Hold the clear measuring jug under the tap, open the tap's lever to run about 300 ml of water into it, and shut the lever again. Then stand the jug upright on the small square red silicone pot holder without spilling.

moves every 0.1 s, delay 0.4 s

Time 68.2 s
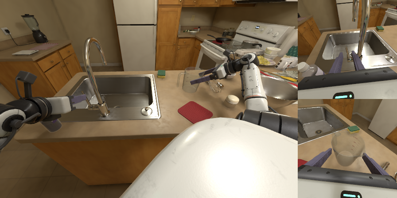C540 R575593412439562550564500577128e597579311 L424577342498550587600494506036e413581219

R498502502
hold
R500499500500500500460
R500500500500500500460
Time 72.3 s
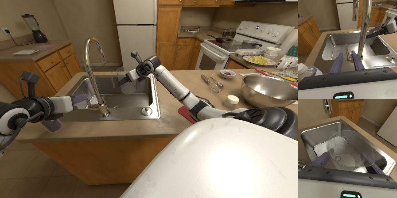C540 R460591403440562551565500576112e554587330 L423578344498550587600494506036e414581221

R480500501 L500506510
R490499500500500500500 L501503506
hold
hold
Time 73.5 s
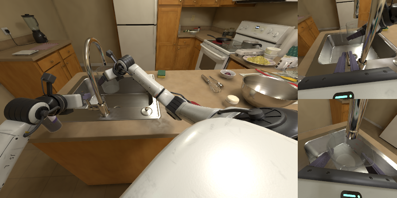C540 R433590403440561551564500576112e531583332 L423585355498550587600494506011e419579227

L499501509
L499503519
L498507528
L498511531
L498514526
L498514520
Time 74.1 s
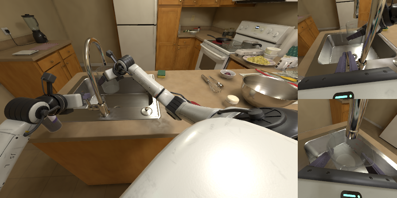C540 R433590403440561551564500576112e530583332 L423585356498551586600494506011e419578228

L498510513
hold
hold
hold
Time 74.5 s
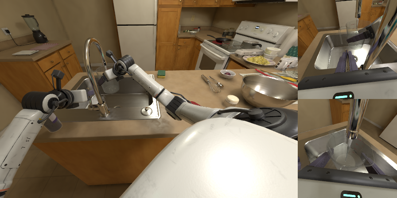C540 R433590403440561551564500576112e530583332 L422588366498551586600493506011e424574236

hold
hold
hold
hold
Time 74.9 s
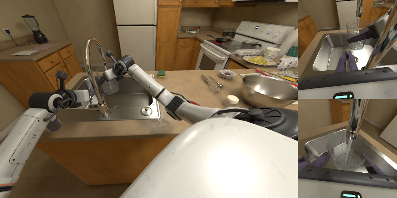C540 R433590403440561551564500576112e530583332 L422590368498550586600493506011e425573237

hold
hold
hold
hold
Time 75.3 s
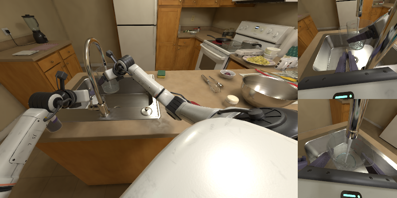C540 R433590403440561551564500576112e530583332 L422590368498550586600493506011e425573237

hold
hold
hold
hold
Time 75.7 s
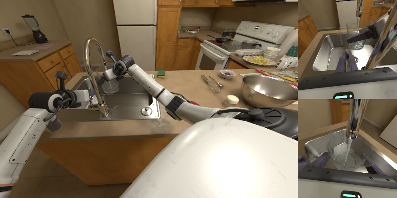C540 R433590403440561551564500576112e530583332 L422590368498550586600493506011e425573237

hold
hold
hold
hold
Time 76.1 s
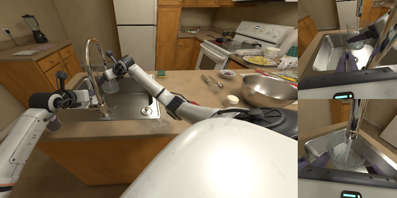C540 R433590403440561551564500576112e530583332 L422590368498550586600493506011e425573237

hold
hold
hold
hold
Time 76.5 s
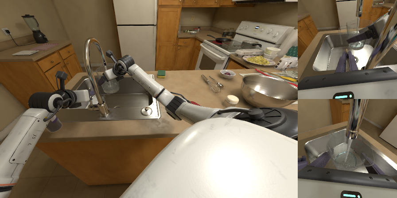C540 R433590403440561551564500576112e530583332 L422590368498550586600493506011e425573237

hold
hold
hold
hold
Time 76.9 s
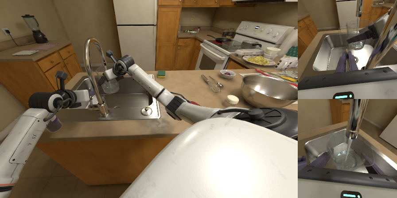C540 R433590403440561551564500576112e530583332 L422590368498550586600493506011e425573237

hold
hold
hold
hold
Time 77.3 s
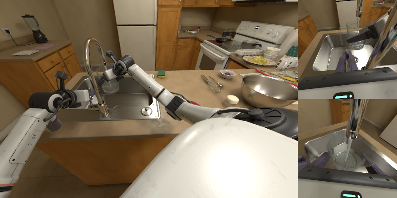C540 R433590403440561551564500576113e530583332 L422590368498550586600493506011e425573237

hold
hold
hold
L499504503
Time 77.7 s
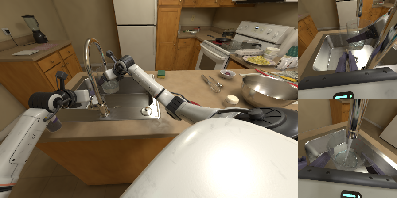C540 R433590403440561551564500576113e530583332 L422590368498550586600493506011e425573237

L499498496
L500492486
L500487476
L501487469
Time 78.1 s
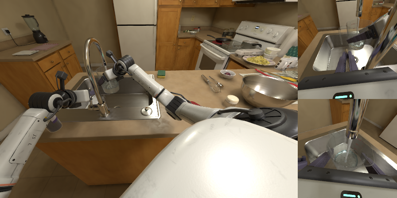C540 R433590403440561551564500576113e530583332 L422590368498550586600493506011e425573237

L501492469
L501497472
L500499480
hold
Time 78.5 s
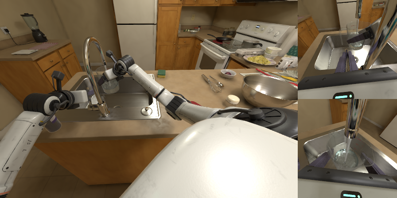C540 R433591403440562551564500577113e531582331 L423587363497549587600493507011e422576232

hold
hold
hold
R509497496500501500500 L500500497498500500533
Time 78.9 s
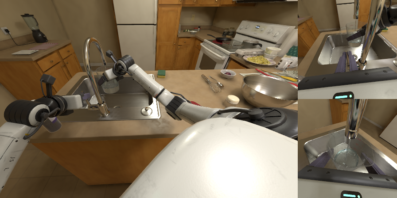C540 R433591403440562551564500576113e531582331 L423585354498548588600494506011e418580225

R518497494500502500500 L499500499
R529498493500503500500 L500500500
R537500491500503500500e531513494
R545500489500504500500
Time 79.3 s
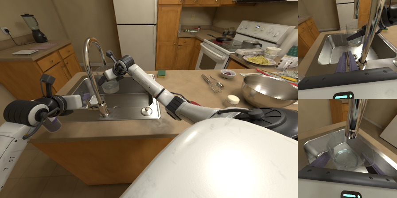C540 R433591403440562551564500576113e531582331 L423585354498548587600494506011e418580225

R549500488500505500500 L500498499
R550499488500505500500 L500495493
R550500487500504500500 L500491485
R550500487500504500500 L500487476e493507487
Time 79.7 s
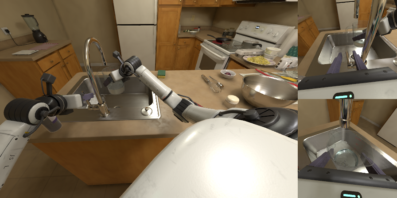C540 R445591400442562553567500574113e541586330 L423585355498550587600494506044e418579227

R551500486500504500500e542503481 L500482470
R550500486500503500500 L500477465
R550500485500503499500 L501473462
R550500484 L501474465
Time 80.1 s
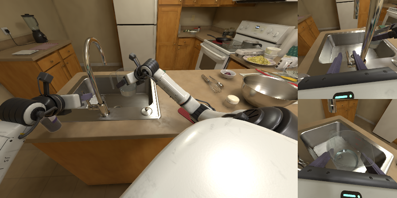C540 R467591395445561557572500569113e560589326 L423583352498550587600494506044e417579225

R549500484 L501477471
R549500484 L500482479
R549500483500500500500 L500488486
R549500482500499500500 L500493493
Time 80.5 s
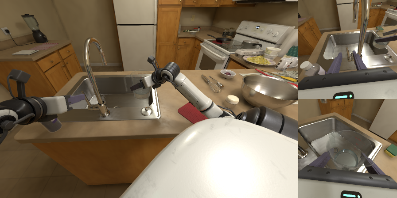C540 R488592389448561559575500566113e578591317 L423573337498550587600494506044e412581217

R549500482500499500500
R548499481500498500500
R547499480500497500500
R548500480500497500500e505505463 L500500499
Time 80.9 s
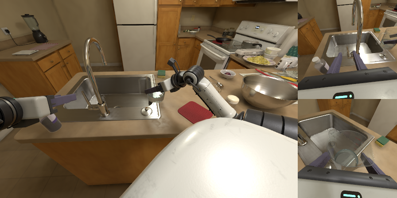C540 R510592382448561559575500566113e591593301 L424565327498550587600494506044e408580213

R548500480500497500500
R548500479500497500500
R547499480500497499500
R543499482500497500500
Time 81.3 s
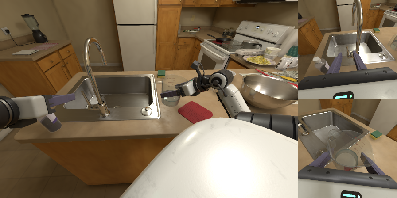C540 R530591374446561557573500569113e597596283 L424565327498550587600494506044e408579213

R537500484500497500500
R528500487500498500500
R519499491 L500500500
R510499496
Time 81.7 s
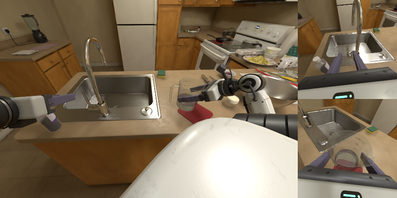C540 R551591365443562555569500572113e599596270 L424565327498550587600494506044e408579213

hold
hold
R500499499500499500500
hold
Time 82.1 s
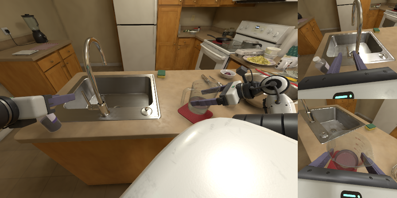C540 R563591360441562553567500574113e600594264 L424565327498550587600494506044e408579213

hold
R497502499
R493505498
R493508498
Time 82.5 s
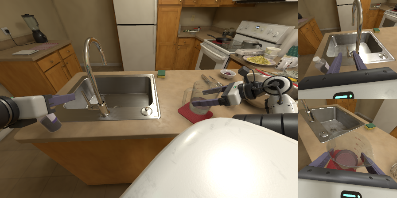C540 R564591360441562552566500575113e600594264 L424565327498550587600494506044e408579213

R496510498
R498510499
R499508499
R500504499
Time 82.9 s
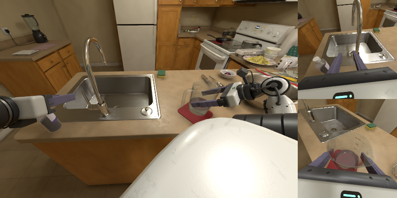C540 R563593359441562552566500575113e599595263 L424565327498550587600494506044e408579213

hold
hold
R500499500
hold
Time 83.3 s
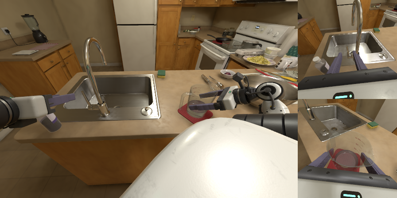C540 R561597359441562552566500575113e597597261 L424565327498550587600494506044e408579213

hold
hold
R500500500500500500515
hold
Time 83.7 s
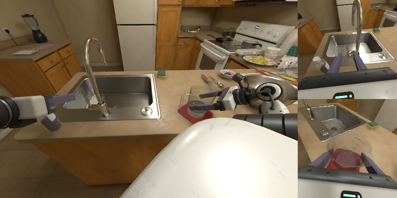C540 R561597359441562552566500575113e597597261 L424565327498550587600494506044e408579213

hold
hold
R502498498
R507493494
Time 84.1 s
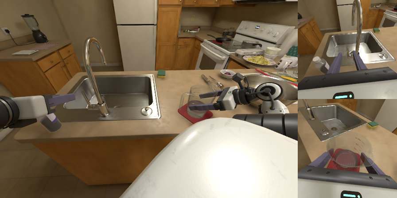C540 R561597359441562552566500575113e597597261 L424565327498550587600494506044e408579213

R513485488
R519476482
R524470478
R526465476
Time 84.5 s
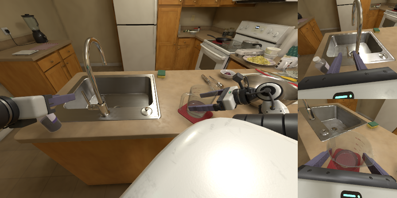C540 R562597359441562552566500575128e597596261 L424565327498550587600494506044e408579213

R526462476
R523463479
R518467484
R513475489
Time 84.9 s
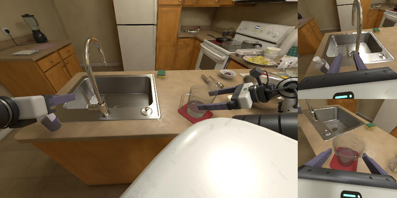C540 R570587352441562552566500575128e601592258 L424565327498550587600494506044e408579213

R508484493
hold
hold
hold
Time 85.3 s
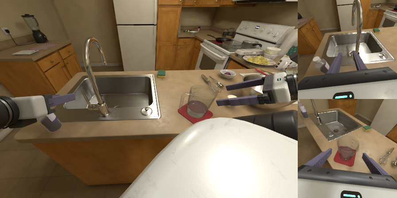C540 R580572343441562552566500575128e608584257 L424565327498550587600494506044e408579213

R500500500
hold
hold
hold
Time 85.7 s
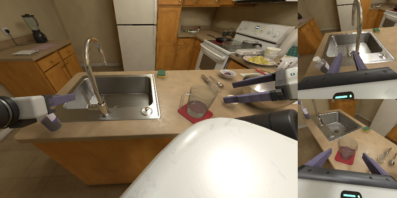C540 R582568341441562552566500575128e609582257 L424565327498550587600494506044e408579213

hold
hold
hold
hold
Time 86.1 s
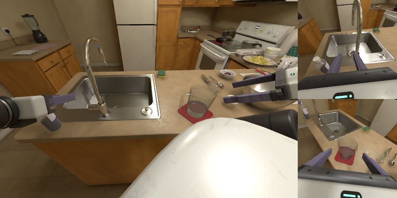C540 R582567341441562552566500575128e609582257 L424565327498550587600494506044e408579213

hold
hold
hold
hold
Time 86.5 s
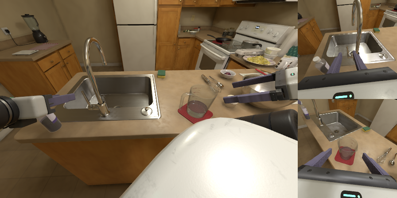C540 R582568341441562552566500575128e609582257 L424565327498550587600494506044e408579213

hold
hold
hold
hold
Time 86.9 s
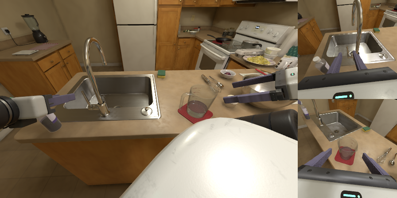C540 R582568341441562552566500575128e609582257 L424565327498550587600494506044e408579213

hold
hold
hold
hold
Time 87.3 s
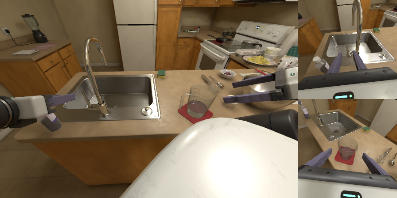C540 R582568341441562552566500575128e609582257 L424565327498550587600494506044e408579213

done
